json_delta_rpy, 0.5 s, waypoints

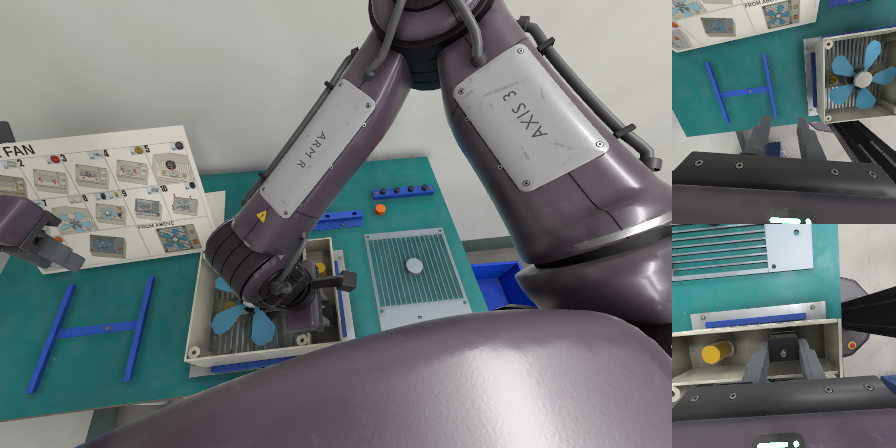R 276 -44 92, -6 -27 -96, -98 21 0, 35. L 397 284 297, 0 0 -100, -42 -91 0, 33. Base. Camera 121 -20 651, 51 -17 -85, -32 -95 0

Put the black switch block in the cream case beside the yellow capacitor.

{"right": {"position": {"x": -0.3, "y": 0.4, "z": -2.9}, "rotation": {"roll": -0.1, "pitch": 0.1, "yaw": 0.0}, "grip": 0.41}, "left": {"position": {"x": -0.2, "y": 0.0, "z": 0.1}}, "base": {"forward": 0.0, "left": 0.1, "turn_left": 0.0}}
